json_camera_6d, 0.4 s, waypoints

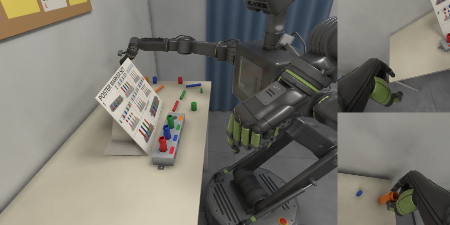R -270 -254 1429, 9 84 53, -76 -29 58, 13, tips 15 25 125, 16 63 127, 6 44 74, -10 40 66, -21 39 59. L 161 65 431, 9 84 54, 99 -14 6, 26, tips 16 -18 124, 15 -76 125, 6 -44 74, -10 -40 66, -22 -39 60. Base. Camera 599, -8 -84 -53
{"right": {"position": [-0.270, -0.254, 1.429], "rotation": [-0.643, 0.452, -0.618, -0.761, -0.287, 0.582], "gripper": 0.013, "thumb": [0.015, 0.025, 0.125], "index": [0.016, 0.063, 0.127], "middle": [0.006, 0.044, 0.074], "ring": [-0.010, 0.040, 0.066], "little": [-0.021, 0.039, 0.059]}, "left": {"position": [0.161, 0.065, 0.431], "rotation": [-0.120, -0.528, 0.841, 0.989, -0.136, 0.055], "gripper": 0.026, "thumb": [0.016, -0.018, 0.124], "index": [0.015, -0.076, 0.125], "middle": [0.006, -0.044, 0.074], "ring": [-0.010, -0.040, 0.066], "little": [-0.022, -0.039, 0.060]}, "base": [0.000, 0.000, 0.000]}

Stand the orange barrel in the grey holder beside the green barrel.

{"right": {"position": [-0.270, -0.256, 1.428], "rotation": [-0.643, 0.453, -0.618, -0.761, -0.286, 0.582], "gripper": 0.000, "thumb": [0.016, 0.039, 0.121], "index": [0.018, 0.049, 0.122], "middle": [0.006, 0.044, 0.071], "ring": [-0.010, 0.040, 0.063], "little": [-0.021, 0.039, 0.056]}, "left": {"position": [0.161, 0.065, 0.431], "rotation": [-0.120, -0.529, 0.840, 0.989, -0.137, 0.055], "gripper": 0.026, "thumb": [0.015, -0.018, 0.124], "index": [0.015, -0.076, 0.126], "middle": [0.006, -0.044, 0.074], "ring": [-0.010, -0.040, 0.065], "little": [-0.021, -0.039, 0.060]}, "base": [0.000, 0.000, 0.000]}
